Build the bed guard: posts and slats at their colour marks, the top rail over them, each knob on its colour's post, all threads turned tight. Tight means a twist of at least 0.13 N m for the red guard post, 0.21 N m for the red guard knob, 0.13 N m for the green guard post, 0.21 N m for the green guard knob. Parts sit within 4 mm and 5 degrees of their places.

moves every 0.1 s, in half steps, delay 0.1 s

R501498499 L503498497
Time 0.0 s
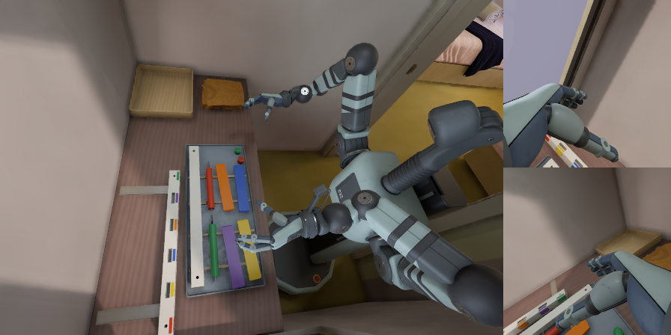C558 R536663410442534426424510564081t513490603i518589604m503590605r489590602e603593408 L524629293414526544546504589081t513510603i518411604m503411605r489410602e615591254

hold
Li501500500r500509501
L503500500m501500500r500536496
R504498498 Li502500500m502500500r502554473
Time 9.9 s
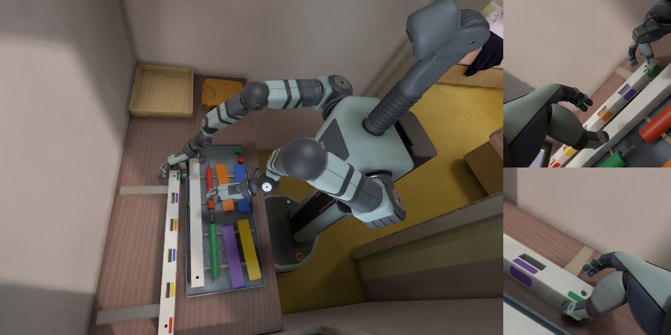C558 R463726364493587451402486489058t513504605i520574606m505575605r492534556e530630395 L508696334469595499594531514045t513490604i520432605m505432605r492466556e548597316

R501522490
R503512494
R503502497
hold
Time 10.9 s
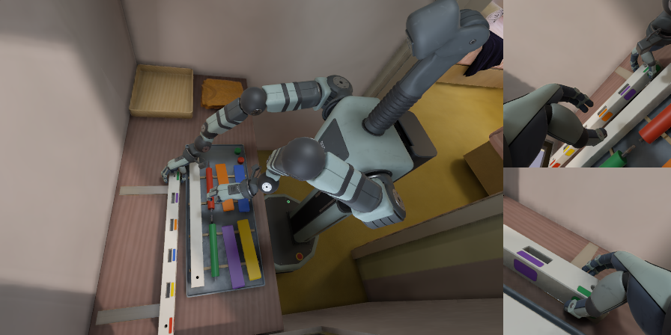C558 R463731362493587451402486489050t513508605i520571606m505570605r492534556e530636396 L508696334469595499594531514035t513483604i520435605m505435605r492466555e548597316

Rt500504500i500496500m500495500 Lt500504500i500500501m500500501r500500501
Rt500504500i500495500m500495500 Lt500503500i500499500
Rt500504500i500495500m500495500 Li500499500
Rt499500500i500499500m500499500
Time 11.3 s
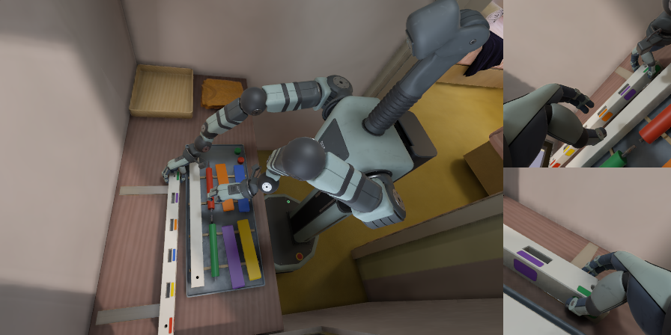C558 R463731362493587451402486489041t513511605i520566606m505565606r492534556e530636396 L508695334469595499594531514037t513485604i520436605m505435606r492466556e548597316

R503498503t500510498i500496499m500495498r500500499 L503500503
R502498513t501521496i499491498m500491497r500500497 L502506515
R500498527t502528493i499487497m500487496 L498514531
R496498545t501526493 L494524554e484546523
R492496561t501527493i499485497m499485496r500500498 L492532574e481560529
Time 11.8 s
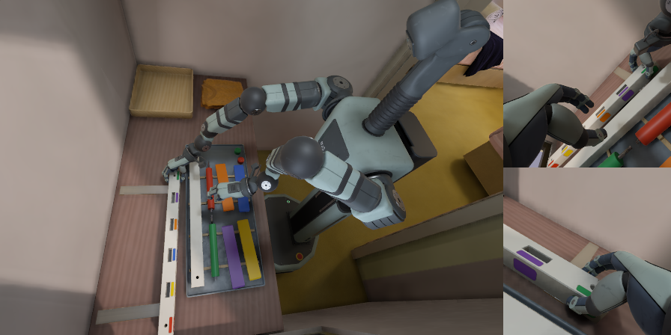C558 R463731363494586450402486488039t514514604i520565605m506564605r492534553e530636397 L508697337469595499594531514037t513485604i520436605m505435606r492466556e548599319

R491496565r500500498 L489538588500500503500e486564544
R493496567r500500498 L488540592e490570546
R494496568 L488544587e491576536
R493496567r500500498 L487550573e491584522
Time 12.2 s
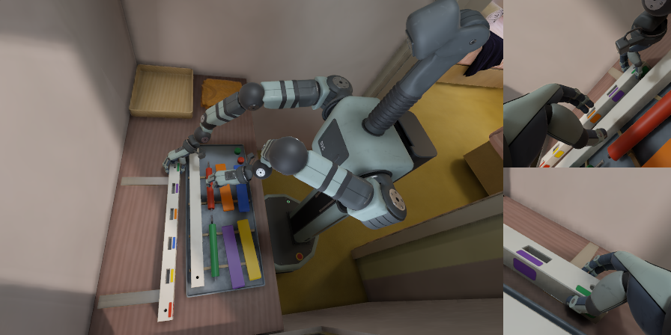C558 R462731375494587450402486488038t514514605i520565605m505563605r492534551e529637403 L505705354469595499594531514037t513485604i520436605m505435606r492466556e545612328

R491496565 L488556549e492584506
R493496567 L488558527e490582490
R494496565t500528492r500501498 L490548510e495566482
R495496564 L493534502e495546479
